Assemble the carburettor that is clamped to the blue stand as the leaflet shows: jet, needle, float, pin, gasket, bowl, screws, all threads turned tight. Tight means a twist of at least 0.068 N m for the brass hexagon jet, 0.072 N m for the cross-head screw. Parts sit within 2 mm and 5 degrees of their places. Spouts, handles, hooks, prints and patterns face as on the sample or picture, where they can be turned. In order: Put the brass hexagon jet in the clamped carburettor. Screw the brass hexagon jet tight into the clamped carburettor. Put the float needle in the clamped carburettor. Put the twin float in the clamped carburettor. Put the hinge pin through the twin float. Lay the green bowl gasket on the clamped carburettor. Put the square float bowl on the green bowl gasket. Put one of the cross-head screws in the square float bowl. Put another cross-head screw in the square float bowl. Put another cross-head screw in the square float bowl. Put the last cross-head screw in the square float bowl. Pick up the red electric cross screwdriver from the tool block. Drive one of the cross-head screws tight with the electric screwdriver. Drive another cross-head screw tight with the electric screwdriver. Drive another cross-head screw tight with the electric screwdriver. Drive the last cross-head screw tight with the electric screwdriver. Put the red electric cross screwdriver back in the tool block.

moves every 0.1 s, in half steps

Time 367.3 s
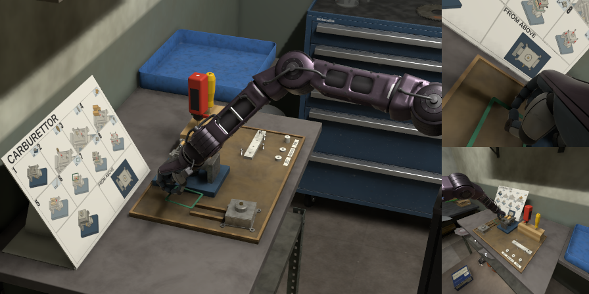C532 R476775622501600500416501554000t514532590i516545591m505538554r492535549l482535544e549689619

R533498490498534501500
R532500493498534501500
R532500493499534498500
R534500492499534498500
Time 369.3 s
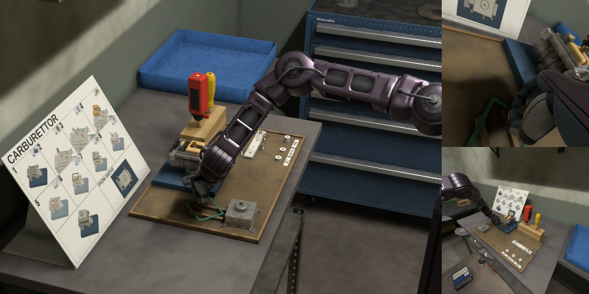C532 R492778618500600498465502593000t514532590i516545591m505538554r492535549l482535544e548689618

Rt502509496i501493497r500501500
Rt502509495i501493496
R503500500t501503499i501497499r499500500
Rt500499500i500501500r500499500
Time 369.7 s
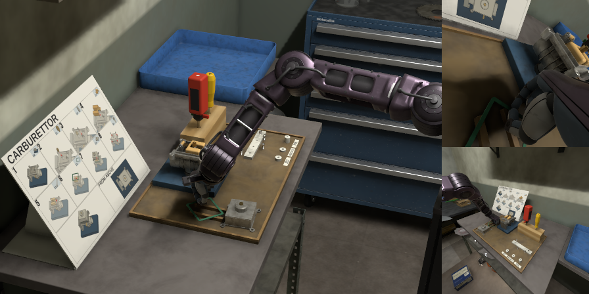C532 R492779618500600498465502593000t514532591i516545592m505538554r491535549l482535544e548689618

Rt500496500i500504500
Rt500495500i499505500
Rt500496500i499506500m500499502r500500502l500500501
Rm500499505r500500503l500498502
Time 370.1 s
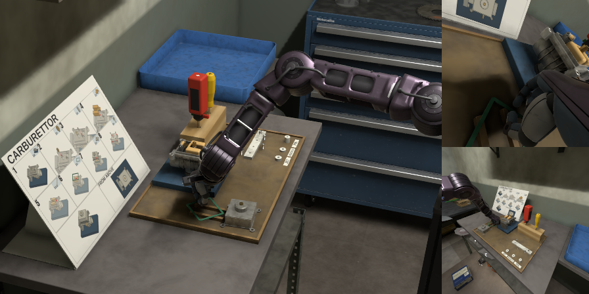C532 R492779618500600498465502593004t514527591i515550591m505537555r492534550l482535545e548689618

Rm500499506l500499502
Rm500500505l501498503
Rm500500503r500500502
Rl501499502
Rm500500501r500500502
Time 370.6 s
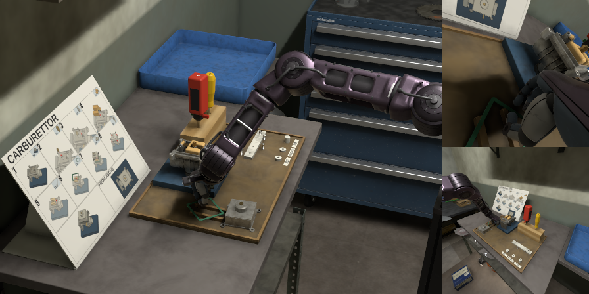C532 R492779618500600498465502593005t514527591i515552592m506536561r492534553l482532548e548689618

Rm500500501r500500502l500500501
Rl500500501
R503492498
R503484498r500500501l500500501
R505476496t499488500i498512500
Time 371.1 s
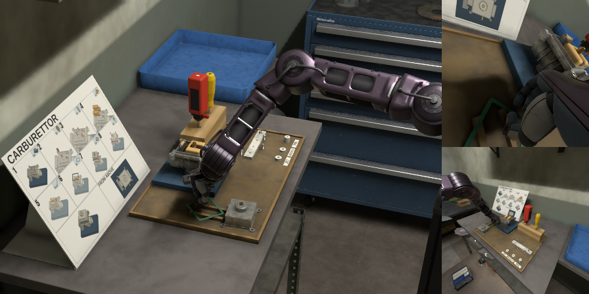C532 R493777618500600498465502593005t514527591i515552592m506536562r492534555l482532549e549689619

R504474492500498500500t499480505i498523506l500501501
R508474481502494499500t499480511i497527513
R513476468503488500500t499480512i499523511
R516478461503486500500t501484509
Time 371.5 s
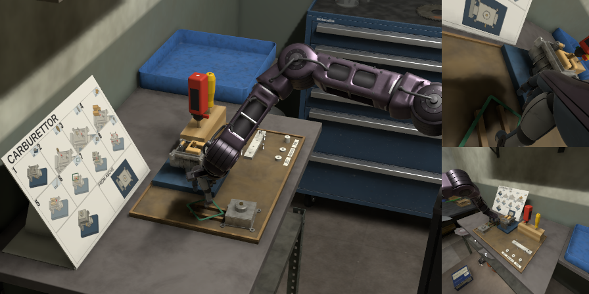C532 R494772614500600499460501592046t513502603i512584604m506536562r492534555l482533550e550686621

R518480461503486500500i501504501
R513484470503490500500t500496501
R508490484t498498500
hold
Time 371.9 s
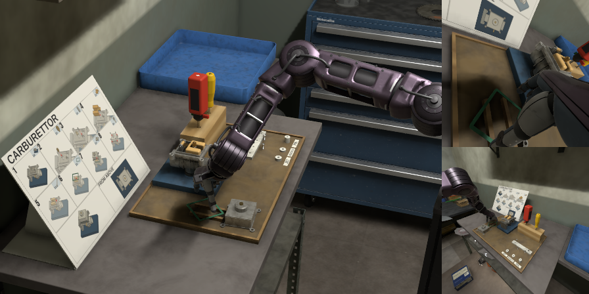C532 R496770610500600500455500589054t513494605i513585605m506536562r492534555l482533550e550685622

hold
Rt500499500
hold
R502500499
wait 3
Rt500499500i500501500
Rt500498499i500503499
Rt500497499i500503499
hold
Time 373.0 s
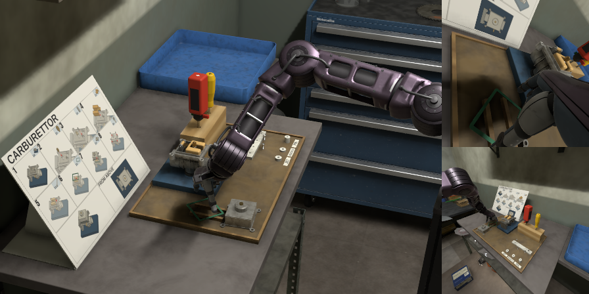C532 R496770610500600500455500589058t512491604i513588604m506536562r492534555l482533550e550685622

hold
hold
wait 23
R502510499t500502501i500498501
R502520499
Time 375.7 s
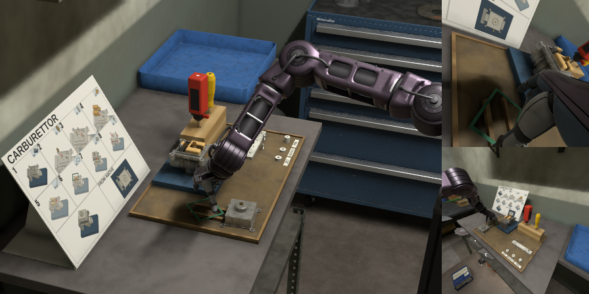C532 R496770610500600500455500589060t512490603i513588604m506536562r492534555l482533550e550685621

R502526499
R502524499
R502520499
R502516499
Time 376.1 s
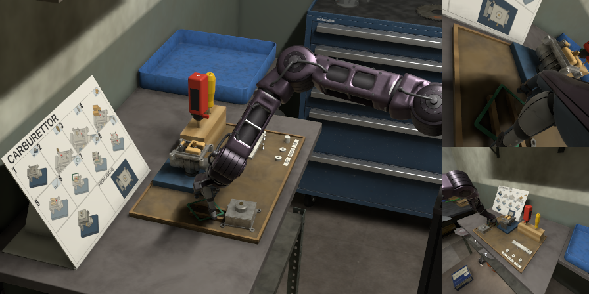C532 R496775610500600500455500589057t512492604i513587605m506536562r492534555l482533550e549687619

hold
hold
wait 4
Rt500504501i500495501
hold
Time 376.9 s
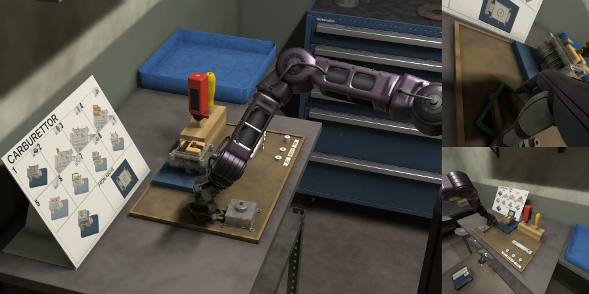C532 R496777610500600500455500589054t512493604i513584605m506536562r492534555l482533550e549688619

Ri500495500
Rt500503500i500496500
Rt500501500i500498500
Rt500505501i500494501m500500498r500500498l500500498
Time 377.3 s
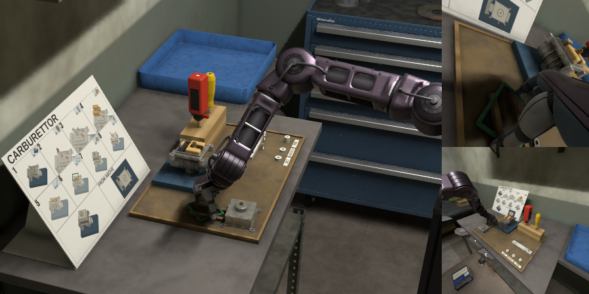C532 R496777610500600500455500589051t512495604i513581605m506536562r492534555l482533550e549688619

Rt500506502i500493502m500500497
Rt500509501i500491501r500500498l501500498
Rm500500497r500500498l501500498
Rm500500497r500500498
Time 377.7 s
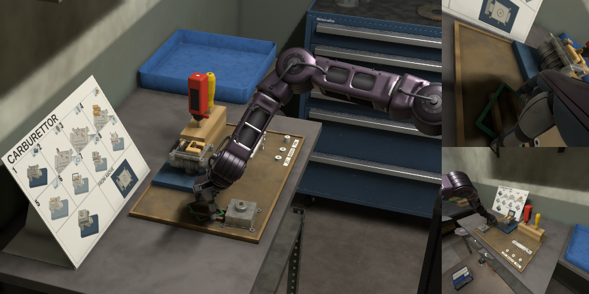C532 R496776610500600500455500589050t512495605i512580605m506536558r492534553l482533548e549688619

Rr500500498l500500498
R503498498m500500497r500500498l500500498
R503494498
R502490499r500500498l500501498
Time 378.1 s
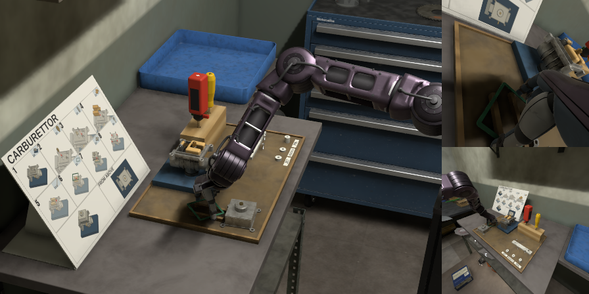C532 R496776610500600500455500589050t512496604i512580605m506536555r492534550l482533545e549688619

R502486499
R502486499
Rm500501499r500501499l500501499
hold
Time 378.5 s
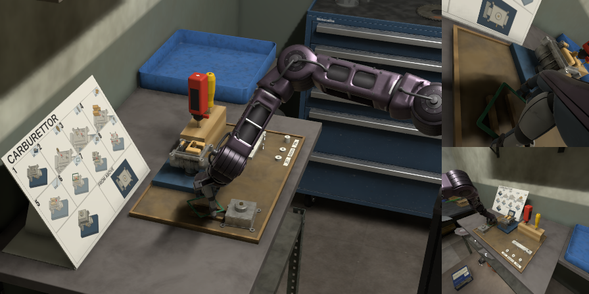C532 R496774610500600500455500589050t512496604i512580605m506537555r492534549l482534544e549687620

hold
R502480499
R501460502500498500500
R500438510500492500500e521476532
R497426522500484500500
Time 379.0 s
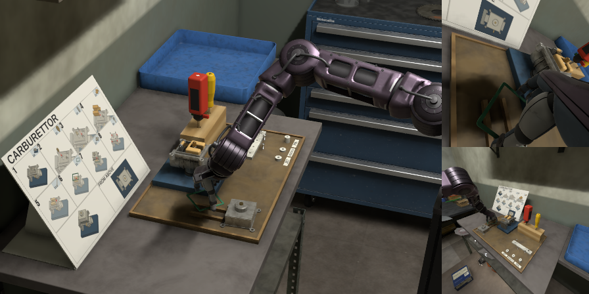C532 R496770610500600500454500589050t512496604i512580605m506537554r492535549l482535544e551684623

R494408535500478500500
R491398544500474500500
R490402550500470500500
R488422551500466500500
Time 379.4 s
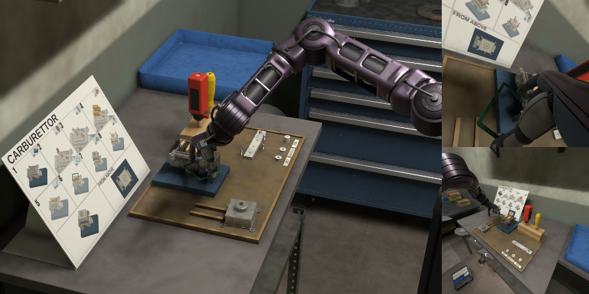C532 R494750619500600500439500579050t512496604i512580605m506537554r492535549l482535544e560674632

R486448558500464500500
R482470563500460500500
R483492568500458500500
R483502568501458502500
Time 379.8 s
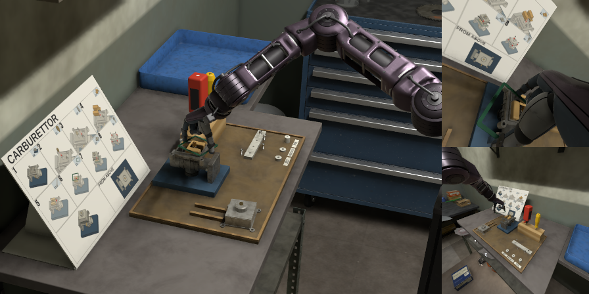C532 R491743629501600500423501564050t512496604i512580605m506537554r492535549l482535544e568670638

R484514565501460502500
R484520562500460500500
R487526552500466500500
R490528540503474500500
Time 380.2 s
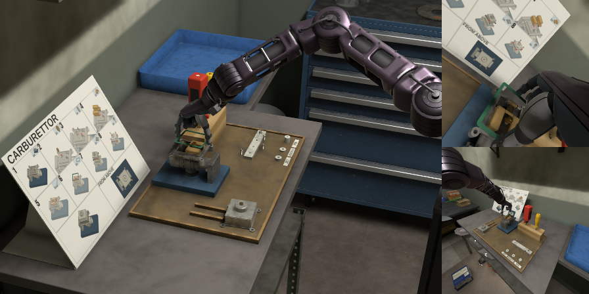C532 R488747643500600499408501539050t512496604i512580605m506537554r492535549l482535544e570674642

R494532519503486500500
R499532506
R502522496500498500500
hold
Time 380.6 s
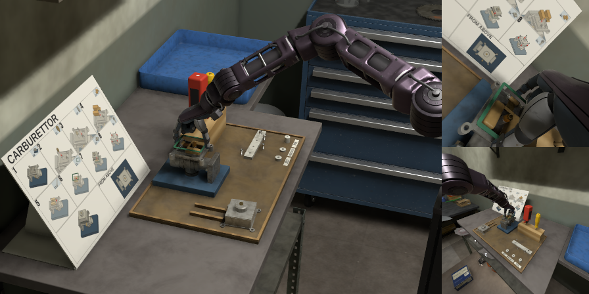C532 R487753646500600500405500533050t512496604i512580605m506537554r492535549l482535544e569678642

hold
hold
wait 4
R501508494
R501514494503500500500
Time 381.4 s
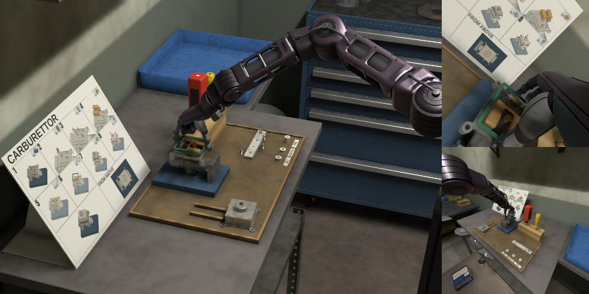C532 R487753646500600500405500532050t512496604i512580605m506537554r492535549l482535544e569678642

R501518494
R503514498
hold
hold
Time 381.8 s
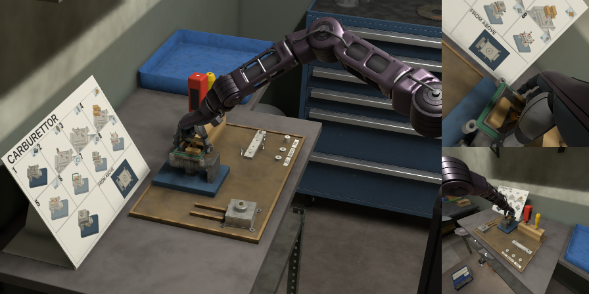C532 R487756646500600501405500532050t512496604i512580605m506537554r492535549l482535544e568679641

R502500496
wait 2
R503500498
R502500499
hold
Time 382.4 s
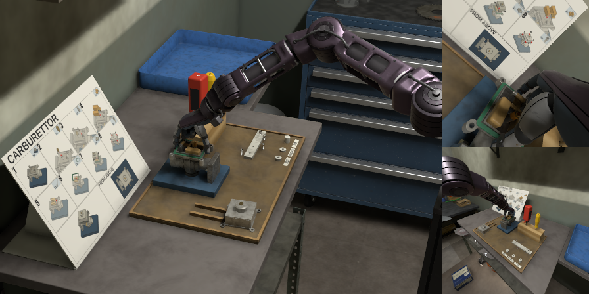C532 R487756646500600501405500532050t512496604i512580605m506537554r492535549l482535544e568679641

hold
R503500498
hold
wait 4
R503498498
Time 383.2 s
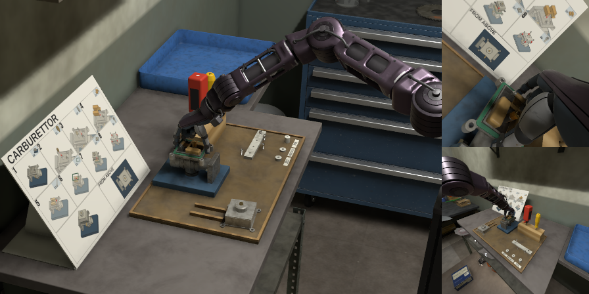C532 R487756646500600501405500532050t512496604i512580605m506537554r492535549l482535544e568679641

hold
hold
hold
Rt500504501i501496501
Rt500501500i500500501
